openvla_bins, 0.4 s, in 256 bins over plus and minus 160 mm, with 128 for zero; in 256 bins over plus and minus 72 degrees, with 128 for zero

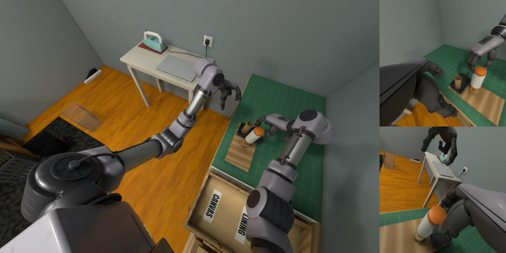R 359 16 639, -16 44 88, -37 -86 36, 37, tips 15 16 125, 23 72 125, 5 65 126, -12 43 56, -28 40 51. L 200 -115 622, 23 74 63, -83 49 -26, 85, tips 15 3 125, 25 -97 126, 5 -96 126, -11 -40 66, -27 -37 59. Base. Camera 798, 0 -47 -88

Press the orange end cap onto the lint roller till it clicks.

128 129 128 128 128 128 109 128 123 128 128 132 128 128 132 129 128 128 128 128 128 128 128 128 128 128 128 128 225 128 128 128 128 128 128 128 128 128 128 128 128 128 128 128 128 128 128
